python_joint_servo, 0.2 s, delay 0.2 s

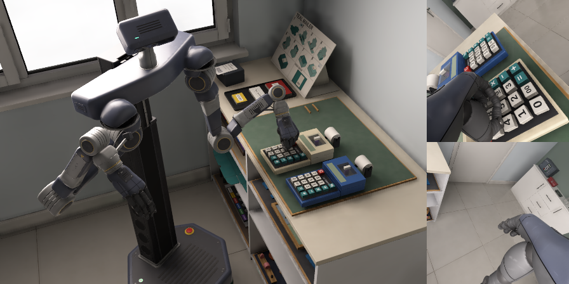R joints 103 69 -36 129 94 -109 15, 277 -364 320, 1 0 -100, 100 1 1, 96, tips 15 -12 123, 21 106 124, 4 106 125, -13 107 122, -28 104 102. L joints 23 15 34 103 31 -112 -77, 360 377 56, 0 0 -100, -83 56 0, 0, tips 16 -41 106, 20 -50 108, 7 -45 63, -10 -43 57, -22 -42 52. Torso joints 592. Base. Camera 1175 -1051 1406, -50 60 -62, 80 60 -7
right.servo_j([1.806, 1.197, -0.636, 2.258, 1.638, -1.897, 0.260])
right.gripper.move(0.096)
right.move_thumb(0.015, -0.012, 0.123)
right.move_index(0.021, 0.106, 0.124)
right.move_middle(0.004, 0.106, 0.125)
right.move_ring(-0.013, 0.107, 0.122)
right.move_little(-0.028, 0.104, 0.102)
left.servo_j([0.398, 0.268, 0.591, 1.789, 0.541, -1.953, -1.344])
left.gripper.move(0.000)
left.move_thumb(0.016, -0.041, 0.106)
left.move_index(0.020, -0.050, 0.108)
left.move_middle(0.007, -0.045, 0.063)
left.move_ring(-0.010, -0.043, 0.057)
left.move_little(-0.022, -0.042, 0.052)
torso.move(0.592)
base.move(0.000, 0.000, 0.000)

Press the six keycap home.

right.servo_j([1.807, 1.196, -0.636, 2.259, 1.637, -1.897, 0.259])
left.servo_j([0.341, 0.264, 0.561, 1.770, 0.533, -1.885, -1.287])
left.move_thumb(0.017, -0.041, 0.105)
left.move_index(0.020, -0.050, 0.107)
left.move_middle(0.007, -0.044, 0.065)
left.move_ring(-0.010, -0.042, 0.058)
left.move_little(-0.022, -0.041, 0.052)
